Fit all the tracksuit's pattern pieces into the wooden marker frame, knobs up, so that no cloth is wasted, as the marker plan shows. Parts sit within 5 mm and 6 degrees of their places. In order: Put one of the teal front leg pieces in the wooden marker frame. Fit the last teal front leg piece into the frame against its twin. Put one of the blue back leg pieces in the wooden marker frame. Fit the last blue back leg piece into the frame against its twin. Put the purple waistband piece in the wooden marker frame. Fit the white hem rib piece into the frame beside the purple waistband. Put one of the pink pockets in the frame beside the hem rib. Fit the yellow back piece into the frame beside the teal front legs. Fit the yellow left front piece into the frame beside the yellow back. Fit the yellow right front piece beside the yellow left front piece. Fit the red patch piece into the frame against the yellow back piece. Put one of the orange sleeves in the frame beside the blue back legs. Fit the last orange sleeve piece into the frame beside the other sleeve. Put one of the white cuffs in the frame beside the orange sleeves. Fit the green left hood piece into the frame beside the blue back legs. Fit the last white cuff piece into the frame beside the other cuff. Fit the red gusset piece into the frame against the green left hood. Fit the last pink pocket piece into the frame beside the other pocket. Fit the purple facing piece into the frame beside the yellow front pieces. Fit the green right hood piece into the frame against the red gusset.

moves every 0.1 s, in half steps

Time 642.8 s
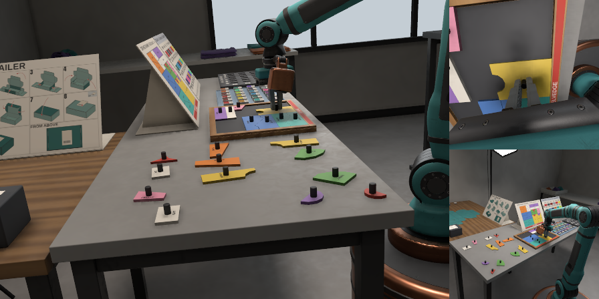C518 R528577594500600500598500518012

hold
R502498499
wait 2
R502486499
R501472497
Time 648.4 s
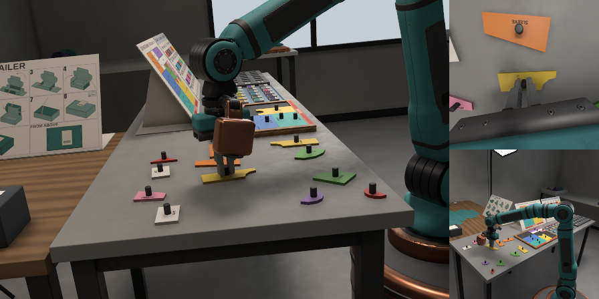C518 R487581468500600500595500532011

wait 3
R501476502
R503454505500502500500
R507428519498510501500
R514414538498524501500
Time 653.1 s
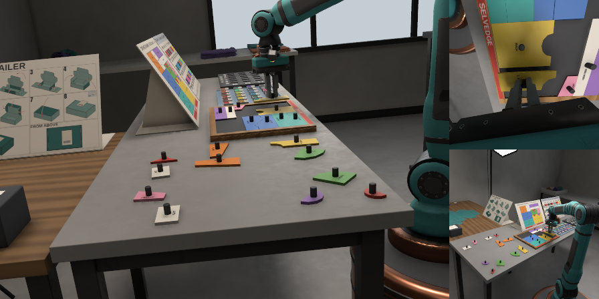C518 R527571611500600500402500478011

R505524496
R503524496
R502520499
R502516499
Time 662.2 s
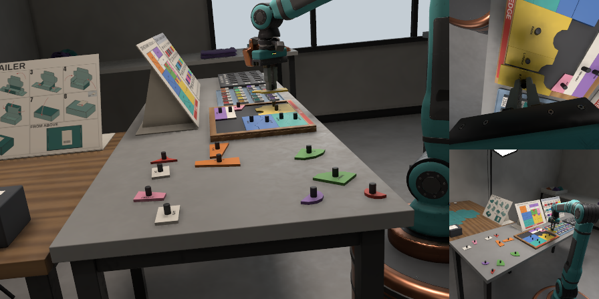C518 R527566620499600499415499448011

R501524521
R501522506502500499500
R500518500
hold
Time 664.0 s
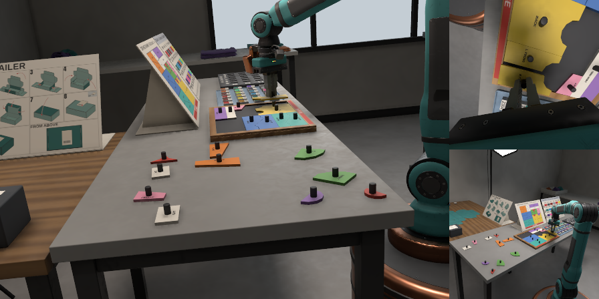C518 R527572622500600500415500448011

R503512496
R501508497
hold
R502500499
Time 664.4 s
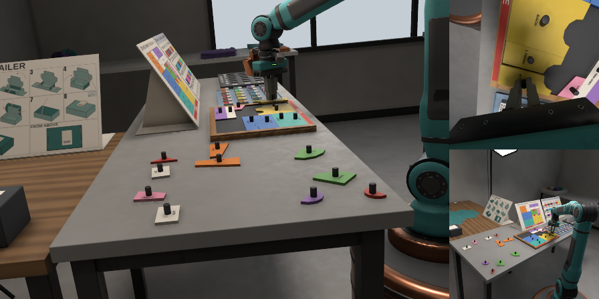C518 R527574621500600500415500448011

hold
hold
hold
R502500499
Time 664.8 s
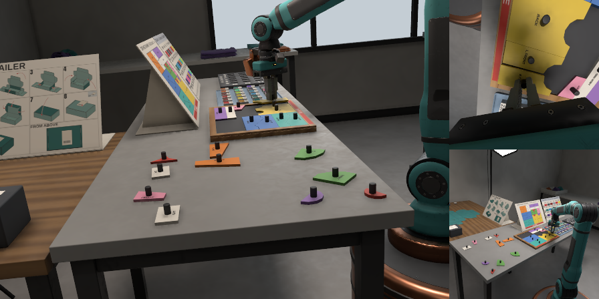C518 R527574621500600500415500448011

R502502499
R502506499
R502510499
R503510501
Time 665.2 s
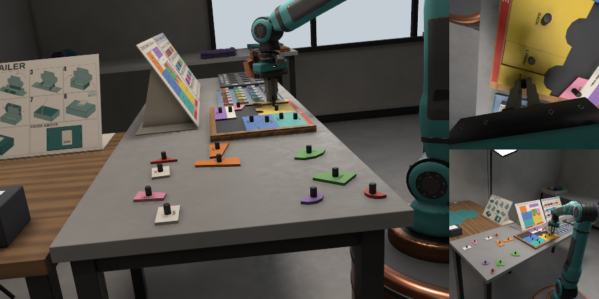C518 R528576622500600500415500448011

R503508501
R503504501
R504502498
hold
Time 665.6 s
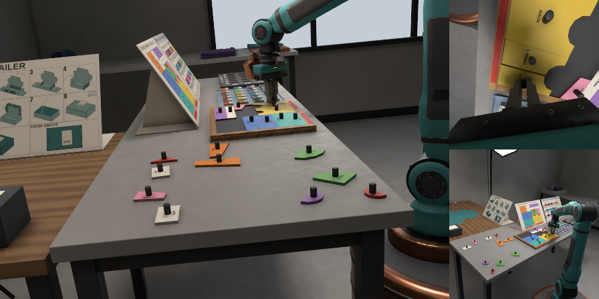C518 R528577622500600500415500448011

R504500498
hold
hold
R504498498500500500511
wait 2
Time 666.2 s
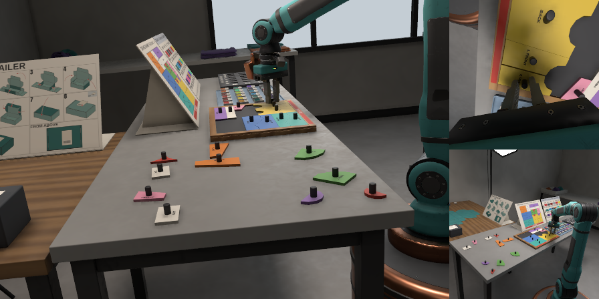C518 R528577622500600500415500448022

hold
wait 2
R501486497
R501472497
R503452488
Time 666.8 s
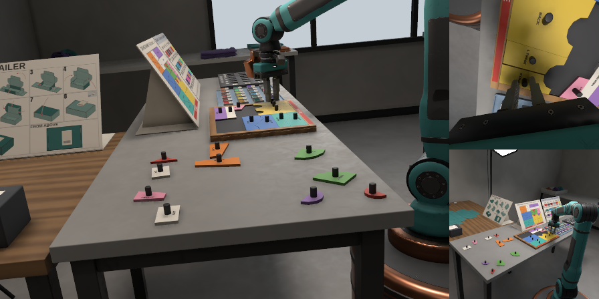C518 R528575622500600500415500448022

R505444473
R508448438
R511462404
R516478366
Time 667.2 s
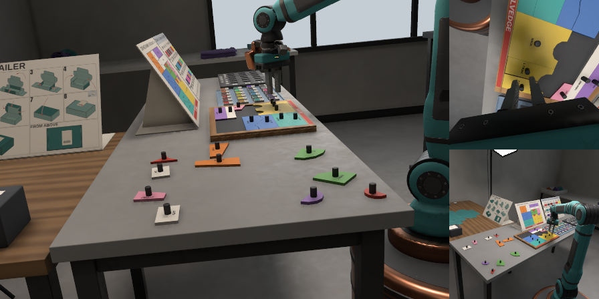C518 R529567611500600500415500448022

R520490344
R523496331500502500500
R523498327
R523498325
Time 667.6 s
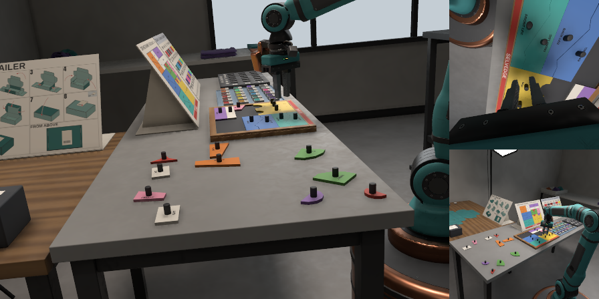C518 R533566582500600501414500449022

R523500325
R522500328
R522498332
R521498337497502499500
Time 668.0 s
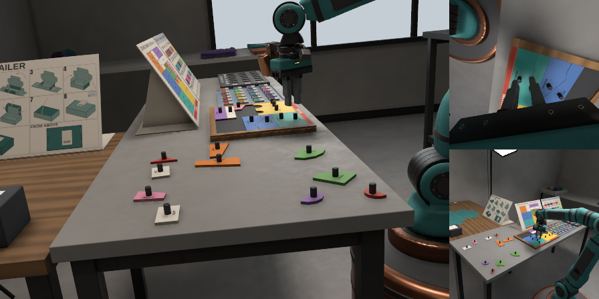C518 R536566553500600502414501449022

R522498338
R521500339
R521500339
R521500341
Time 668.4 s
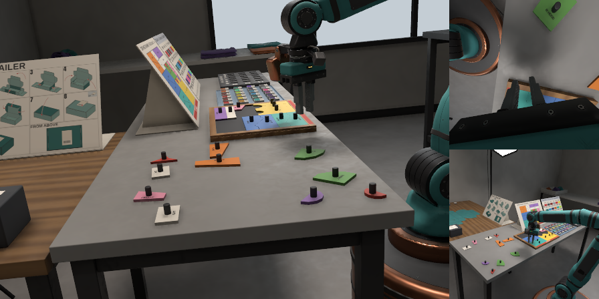C518 R540566526500600502414501449022

R521498341496502500500
R521498339
R521498337
R522500334
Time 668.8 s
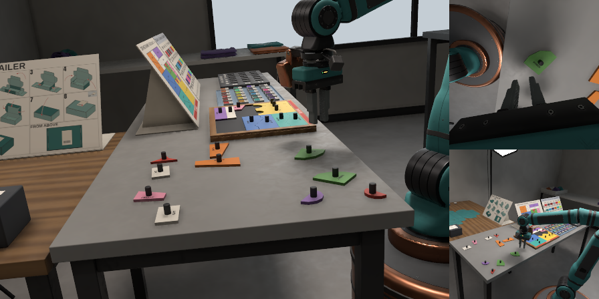C518 R544566498500600501413500450022

R523500330
R523500325498502501500
R523500325
R522498323
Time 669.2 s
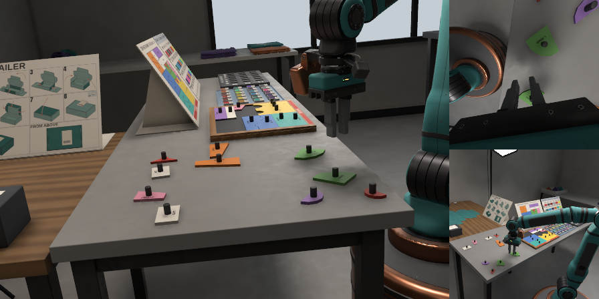C518 R547566469499600502413500451022

R523500325
R523500327
R522502338
R518502363497502499500
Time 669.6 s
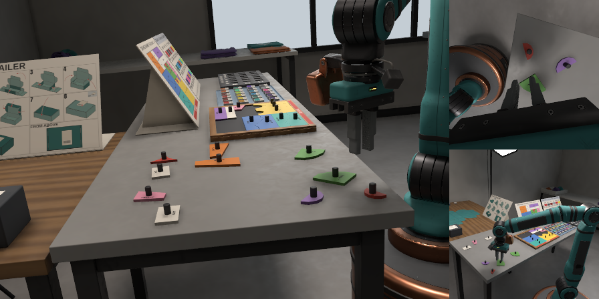C518 R551567440499600501413500451022

R514502400
R509502436
R505502469497500499500
hold
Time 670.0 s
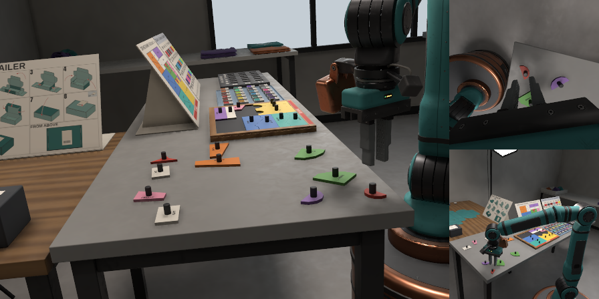C518 R552567430500600501412500452022

hold
R502498499
hold
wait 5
R503498505
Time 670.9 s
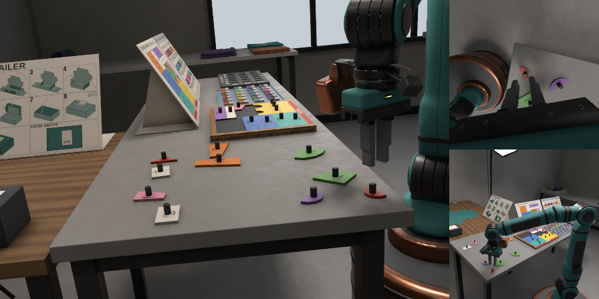C518 R552567429500600500412500452022

hold
hold
hold
R499512503
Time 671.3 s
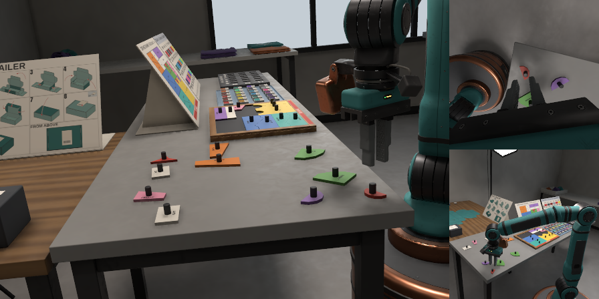C518 R552568430500600500412500452022

R498526505
R500542504
R502550504
R504548503
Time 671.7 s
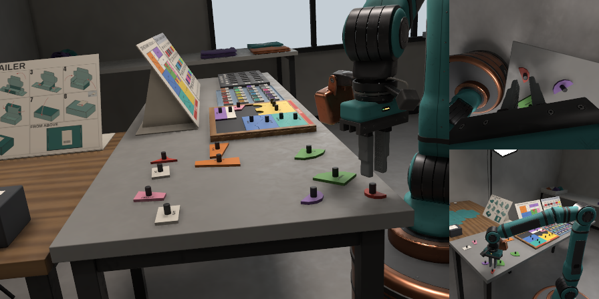C518 R552574430500600500412500452022

R501542502
R501528502
R501518502
R503506501
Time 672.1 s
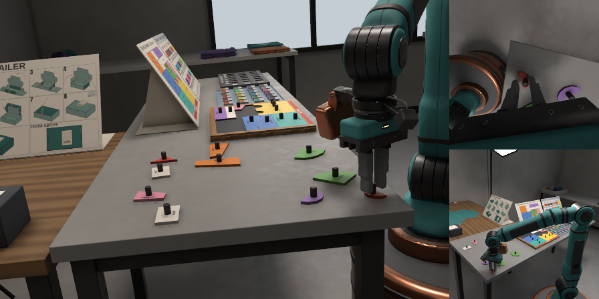C518 R552580430500600500412500452022

hold
hold
R503498501500500500478
hold
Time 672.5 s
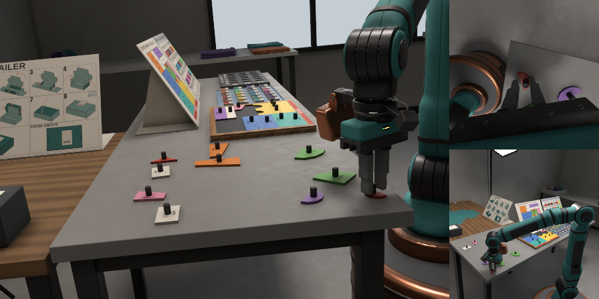C518 R552581430500600500412500452021

hold
hold
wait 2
R501478502
R501456506500498500500
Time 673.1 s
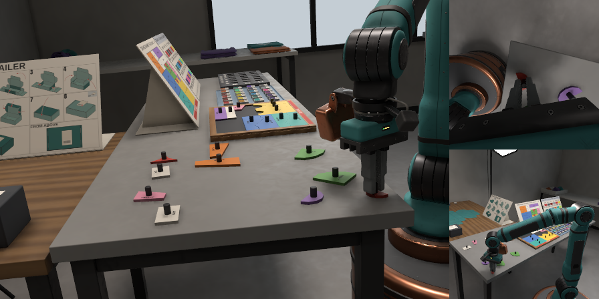C518 R552580430500600500412500452011

R498428519498492501500
R495414540500482500500
R485422576500466500500
R478442611500450500500
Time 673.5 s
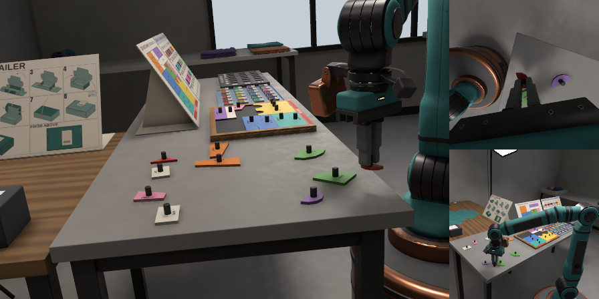C518 R551567436500600500418500443011

R470468641500438500500
R467484658501430502500
R466494665501426502500
R465498668501424502500
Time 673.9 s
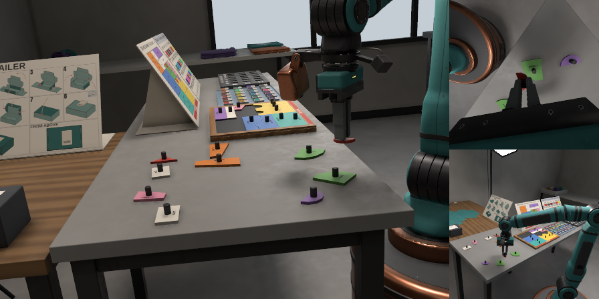C518 R545563461501600499446499416011

R465500668501424502500
R466500669504424503500
R466498669504424503500
R466500669504424503500
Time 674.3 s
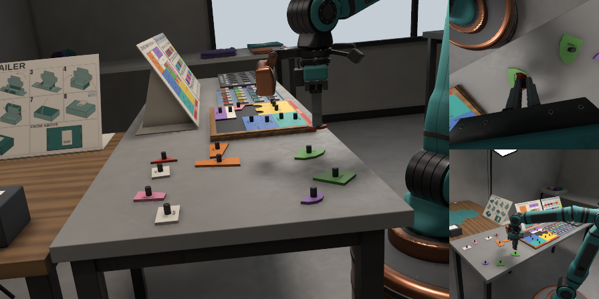C518 R538564490500600499489499401011

R463500668503424501500
R463500668503424501500
R463500668503424501500
R466498669503424501500
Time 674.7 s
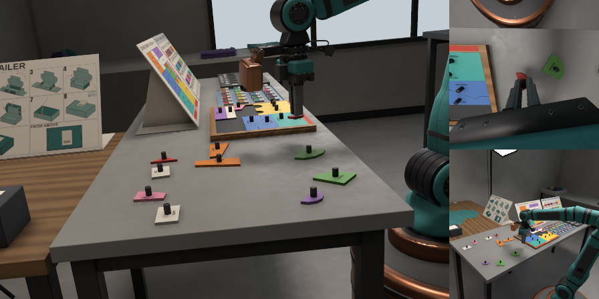C518 R532564518500600499533499406011

R466500669503424501500
R464500670503424501500
R463500668503424501500
R463500668503424501500
